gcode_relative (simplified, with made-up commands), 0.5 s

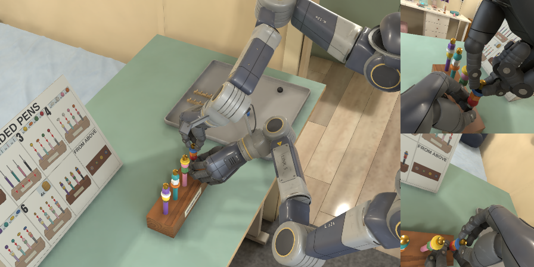R 522 -126 156, -1 0 -100, 70 -71 0, 5, tips 13 35 124, 24 57 126, 6 53 124, -10 43 56, -22 41 51. L 523 -126 85, 74 -35 -58, -43 -90 0, 4, tips 15 -37 124, 21 -55 125, 4 -58 125, -12 -52 122, -27 -53 109. Base. Camera 393 808 1111, 9 -71 -70, -99 -12 0

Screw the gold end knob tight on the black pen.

T1 G91 G1 X-0.3 Y-0.5 Z0.1 A0.1 B-0.2 C39.7 S19.8
T1 M100 (thumb) 0.9 -6.5 0.3
T1 M100 (index) 0.0 6.6 0.1
T1 M100 (middle) 0.0 8.3 0.9
T1 M100 (ring) 0.1 -2.4 5.4
T1 M100 (little) -0.4 -2.0 5.0
T2 G91 G1 X-0.2 Y-0.4 Z0.1 A0.0 B0.0 C0.0 S0.0
